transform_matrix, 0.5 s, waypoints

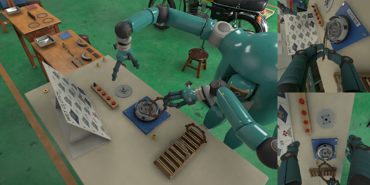R 524 -377 203, -1 -1 -100, -98 -19 1, 126, tips 0 -75 146, 12 74 147, -12 74 147. L 445 -119 165, 65 -52 -56, -50 26 -83, 0, tips 0 7 144, 12 -7 146, -12 -7 146. Base. Camera 863 310 848, -36 -59 -72, -86 51 1
right matrix: 0.189 -0.982 -0.013 0.524 -0.982 -0.189 -0.012 -0.377 0.010 0.015 -1.000 0.203; gripper: 0.126; thumb: 0.000 -0.075 0.146; index: 0.012 0.074 0.147; middle: -0.012 0.074 0.147
left matrix: -0.576 -0.500 0.647 0.445 -0.812 0.264 -0.520 -0.119 0.089 -0.825 -0.558 0.165; gripper: 0.000; thumb: 0.000 0.007 0.144; index: 0.012 -0.007 0.146; middle: -0.012 -0.007 0.146
base: 0.000 0.000 0.000

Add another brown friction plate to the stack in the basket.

right matrix: 0.189 -0.982 -0.013 0.524 -0.982 -0.189 -0.012 -0.378 0.009 0.015 -1.000 0.202
left matrix: -0.782 -0.163 0.601 0.456 -0.623 0.193 -0.758 -0.175 0.008 -0.968 -0.253 0.125; thumb: 0.000 -0.019 0.127; index: 0.012 0.015 0.135; middle: -0.012 0.015 0.134
